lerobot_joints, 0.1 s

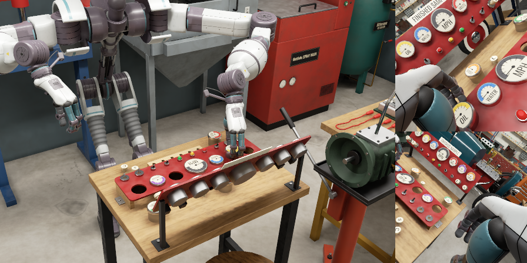R joints 115 83 -76 125 81 -65 25, 616 -354 1072, 0 0 -100, 94 34 0, 35, tips 21 30 153, 33 86 155, 9 86 154. L joints 117 56 -100 111 55 -54 54, 759 212 902, 1 1 -100, -97 23 -1, 50, tips 21 -22 153, 34 -93 155, 9 -93 155. Torso joints 420. Base. Camera 1916 -585 1806, -75 42 -51, 47 88 3
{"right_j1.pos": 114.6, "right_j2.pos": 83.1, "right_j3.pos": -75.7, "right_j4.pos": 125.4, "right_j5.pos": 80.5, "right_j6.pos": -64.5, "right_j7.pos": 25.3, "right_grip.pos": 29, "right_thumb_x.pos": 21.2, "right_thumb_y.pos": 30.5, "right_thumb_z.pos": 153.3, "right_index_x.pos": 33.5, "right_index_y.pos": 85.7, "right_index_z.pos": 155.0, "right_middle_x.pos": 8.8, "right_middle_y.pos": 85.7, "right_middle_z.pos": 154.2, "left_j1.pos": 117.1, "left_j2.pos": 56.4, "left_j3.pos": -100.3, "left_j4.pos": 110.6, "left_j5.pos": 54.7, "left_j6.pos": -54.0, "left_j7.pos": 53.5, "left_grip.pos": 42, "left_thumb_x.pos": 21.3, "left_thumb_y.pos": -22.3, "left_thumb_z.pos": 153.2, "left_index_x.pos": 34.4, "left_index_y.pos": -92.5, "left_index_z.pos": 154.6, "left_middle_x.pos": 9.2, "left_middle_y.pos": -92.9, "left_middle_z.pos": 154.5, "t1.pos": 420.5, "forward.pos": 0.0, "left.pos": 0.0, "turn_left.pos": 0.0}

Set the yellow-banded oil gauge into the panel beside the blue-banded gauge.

{"right_j1.pos": 114.5, "right_j2.pos": 83.1, "right_j3.pos": -75.8, "right_j4.pos": 125.4, "right_j5.pos": 80.4, "right_j6.pos": -64.4, "right_j7.pos": 25.3, "right_grip.pos": 29, "right_thumb_x.pos": 21.2, "right_thumb_y.pos": 30.6, "right_thumb_z.pos": 153.7, "right_index_x.pos": 33.7, "right_index_y.pos": 85.4, "right_index_z.pos": 155.2, "right_middle_x.pos": 8.8, "right_middle_y.pos": 86.3, "right_middle_z.pos": 154.7, "left_j1.pos": 116.7, "left_j2.pos": 56.3, "left_j3.pos": -100.7, "left_j4.pos": 110.4, "left_j5.pos": 54.1, "left_j6.pos": -53.4, "left_j7.pos": 54.0, "left_grip.pos": 30, "left_thumb_x.pos": 22.5, "left_thumb_y.pos": -40.0, "left_thumb_z.pos": 150.4, "left_index_x.pos": 33.0, "left_index_y.pos": -82.3, "left_index_z.pos": 152.9, "left_middle_x.pos": 9.1, "left_middle_y.pos": -84.6, "left_middle_z.pos": 152.6, "t1.pos": 421.2, "forward.pos": 0.0, "left.pos": 0.0, "turn_left.pos": 0.0}
